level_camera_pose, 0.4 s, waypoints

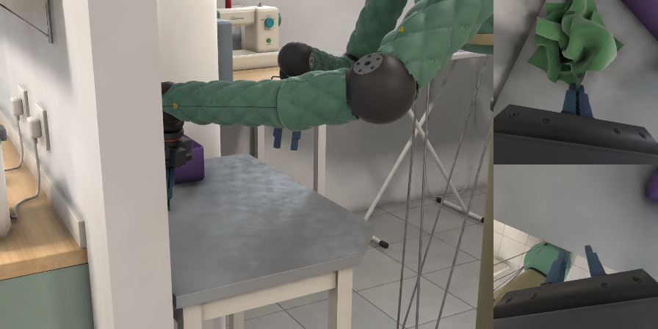R 88 468 1674, -13 96 -24, -88 0 48, 35. L -187 520 1473, -8 99 6, 66 1 75, 3. Base. Camera 560, 0 30 96, 100 2 0
R522617668487596476412500548035 L453630618492599506566501575003 B500500500

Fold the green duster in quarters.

L458626614490599510569500572002
